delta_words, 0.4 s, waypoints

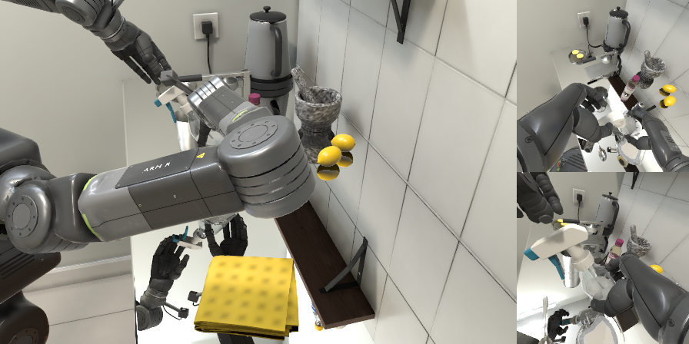R -107 503 899, -31 90 29, 43 -14 89, 54, tips 16 15 124, 21 82 125, 4 84 125, -12 82 122, -27 79 109. L -196 372 925, 56 81 -14, 9 -23 -97, 37, tips 16 -24 123, 21 -74 125, 4 -78 125, -12 -77 122, -27 -79 109. Camera 622, 0 55 83, 100 0 0

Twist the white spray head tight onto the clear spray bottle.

R right 0 close 15t502539488i500476496m500487498r500493499l500500500 L right 18 down 23 near 3 tipaway 1 cw 1 open 7t499506501i500498501m500501501r500500500l500500500
